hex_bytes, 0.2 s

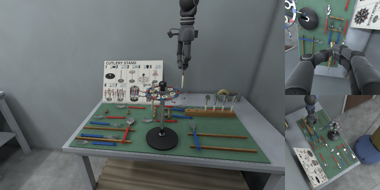R 193 194 707, 0 100 1, 2 -1 100, 0, tips 0 -8 176, 15 8 178, -15 9 177. Base. Camera 504, -2 44 90, 100 5 0

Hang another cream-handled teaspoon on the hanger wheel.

9DD74660A7FD80C74EFFF800800800800800800800800800800800800
